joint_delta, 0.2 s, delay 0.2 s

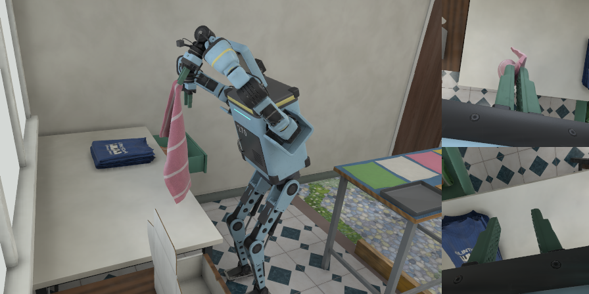R joints 139 52 -82 119 121 -106 73, 353 -223 1205, 0 1 -100, 0 100 1, 42. L joints 149 17 -75 71 92 -109 -130, 512 97 1413, 50 -1 -86, -8 -100 -4, 5. Torso joints 458. Base. Camera 1002 1477 1769, -41 -82 -40, -90 43 6

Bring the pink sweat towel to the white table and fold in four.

L500500500500500500500502 B500500500
